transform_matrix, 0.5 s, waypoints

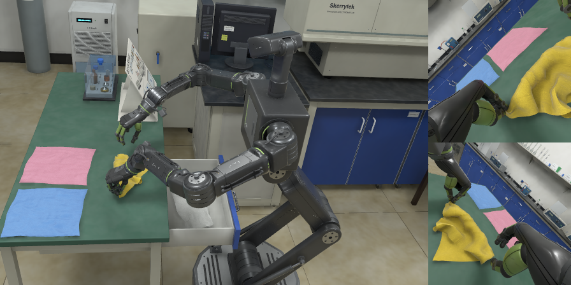R 558 -176 897, 16 7 -98, 89 41 17, 30, tips 15 25 124, 24 69 125, 7 69 125, -10 40 66, -21 39 60. L 586 70 833, 1 -1 -100, -97 22 -1, 0, tips 14 -41 124, 26 -46 124, 7 -47 126, -10 -43 56, -22 -42 51. Base. Camera 486 1371 1918, -15 -82 -55, -99 12 9
right matrix: -0.418 0.895 0.156 0.558 0.908 0.411 0.075 -0.176 0.003 0.173 -0.985 0.897; gripper: 0.030; thumb: 0.015 0.025 0.124; index: 0.024 0.069 0.125; middle: 0.007 0.069 0.125; ring: -0.010 0.040 0.066; little: -0.021 0.039 0.060
left matrix: -0.223 -0.975 0.007 0.586 -0.975 0.223 -0.007 0.070 0.005 -0.009 -1.000 0.833; gripper: 0.000; thumb: 0.014 -0.041 0.124; index: 0.026 -0.046 0.124; middle: 0.007 -0.047 0.126; ring: -0.010 -0.043 0.056; little: -0.022 -0.042 0.051
base: 0.000 0.000 0.000

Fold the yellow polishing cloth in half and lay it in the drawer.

right matrix: -0.533 0.829 0.168 0.539 0.846 0.520 0.117 -0.152 0.010 0.204 -0.979 0.888; gripper: 0.032; thumb: 0.015 0.024 0.124; index: 0.024 0.071 0.125; middle: 0.007 0.070 0.125
left matrix: -0.247 -0.969 0.007 0.566 -0.969 0.247 -0.006 0.100 0.004 -0.008 -1.000 0.832; thumb: 0.019 -0.070 0.110; index: 0.018 -0.033 0.118; middle: 0.004 -0.033 0.117
